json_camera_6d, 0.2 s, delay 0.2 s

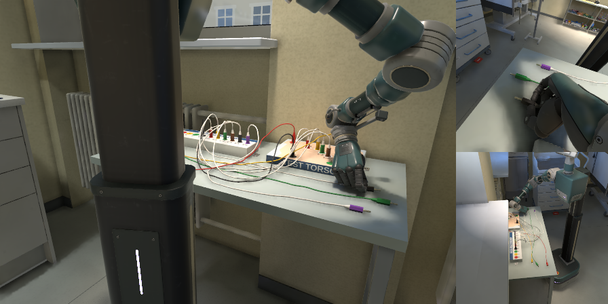R 360 104 755, 36 93 9, -50 27 -82, 1, tips 18 35 105, 19 57 107, 6 44 64, -10 41 57, -22 41 51. Base. Camera 338, 1 -95 -32
{"arm": {"position": [0.360, 0.104, 0.755], "rotation": [0.788, -0.254, -0.560, -0.498, 0.272, -0.824], "gripper": 0.001, "thumb": [0.018, 0.035, 0.105], "index": [0.019, 0.057, 0.107], "middle": [0.006, 0.044, 0.064], "ring": [-0.010, 0.041, 0.057], "little": [-0.022, 0.041, 0.051]}, "base": [0.000, 0.000, 0.000]}

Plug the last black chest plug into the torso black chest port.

{"arm": {"position": [0.356, 0.076, 0.755], "rotation": [0.789, -0.128, -0.601, -0.550, 0.287, -0.784], "gripper": 0.000, "thumb": [0.018, 0.040, 0.102], "index": [0.020, 0.052, 0.104], "middle": [0.006, 0.045, 0.063], "ring": [-0.010, 0.043, 0.055], "little": [-0.022, 0.041, 0.051]}, "base": [0.000, 0.000, 0.000]}
